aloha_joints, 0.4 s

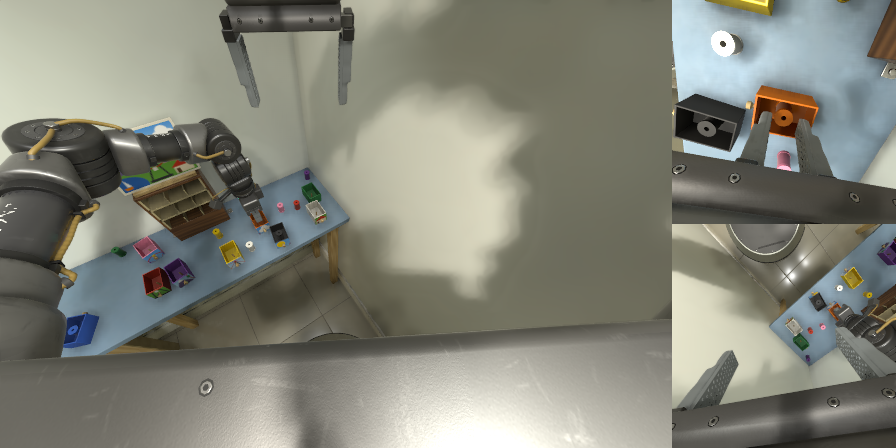R joints 157 -9 -131 89 -29 66 -158, 440 30 513, 0 0 -100, 0 100 0, 110. L joints 85 26 -108 79 -69 -1 83, 573 237 62, 0 -1 -100, 88 48 0, 28. Torso joints 736. Base. Camera 121 -4 671, 55 -3 -84, -6 -100 0
[1.481, 0.447, -1.891, 1.379, -1.197, -0.012, 1.446, 0.26, 2.742, -0.163, -2.281, 1.554, -0.512, 1.156, -2.761, 1.00, 0.736, 0.000, 0.000, 0.000]

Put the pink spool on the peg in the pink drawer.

[1.516, 0.315, -1.906, 1.209, -1.219, 0.072, 1.288, 0.30, 2.742, -0.163, -2.281, 1.554, -0.512, 1.156, -2.762, 1.00, 0.736, 0.000, 0.000, 0.000]
